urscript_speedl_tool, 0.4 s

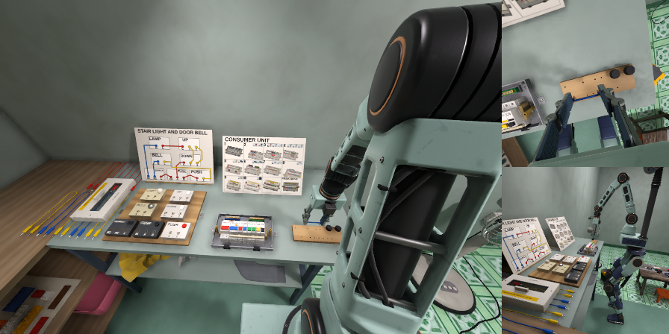R 253 589 368, 1 100 7, 100 0 -6, 57. Base. Camera 696, 0 65 76, 100 0 0

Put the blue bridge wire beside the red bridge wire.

speedl(in_tool([-0.030, 0.076, -0.055, -0.02, -0.05, -0.01]), a=5)
rq_move(170)
set_base([0.000, 0.000, 0.000])
